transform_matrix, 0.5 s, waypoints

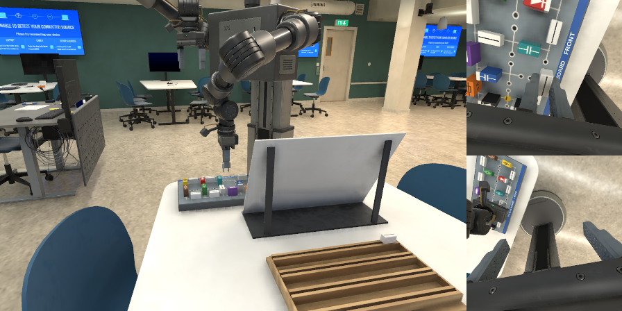R 301 -100 455, 0 0 -100, 0 -100 0, 110. L 317 96 99, 0 0 -100, -60 -80 0, 16. Base. Camera 1064 794 479, -71 -63 -32, -66 75 0
right matrix: 1.000 -0.001 -0.002 0.301 -0.001 -1.000 0.000 -0.100 -0.002 0.000 -1.000 0.455; gripper: 0.110
left matrix: 0.797 -0.604 0.000 0.317 -0.604 -0.797 -0.001 0.096 0.001 0.001 -1.000 0.099; gripper: 0.016
base: 0.000 0.000 0.000

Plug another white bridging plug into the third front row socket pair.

right matrix: 1.000 -0.001 -0.001 0.301 -0.001 -1.000 0.000 -0.099 -0.001 0.000 -1.000 0.455
left matrix: 0.799 -0.602 0.001 0.316 -0.602 -0.799 0.000 0.096 0.001 0.000 -1.000 0.050; gripper: 0.000
base: 0.001 0.000 0.000
